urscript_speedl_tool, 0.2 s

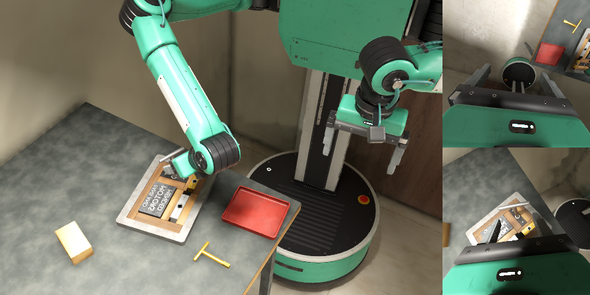R -102 823 761, -43 71 55, 79 0 62, 71. L 255 631 595, 0 100 0, -91 0 41, 110. Camera 929, 0 71 70, 100 1 0

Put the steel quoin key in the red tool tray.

speedl(in_tool([-0.005, -0.004, 0.067, 0.00, -0.02, -0.06]), a=5) # right
rq_move(166) # right
speedl(in_tool([0.000, 0.000, 0.000, 0.00, 0.00, 0.00]), a=5) # left
rq_move(0) # left
